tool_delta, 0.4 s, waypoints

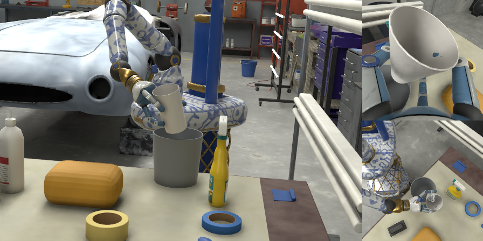R -28 376 1640, 64 38 -66, -77 36 -53, 75, tips 0 -69 147, 27 17 148, -30 18 150. Camera 1380, 1 24 97, 100 -6 0

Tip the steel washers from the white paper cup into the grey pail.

R446408466527480520484t500503501i499498500m502497499
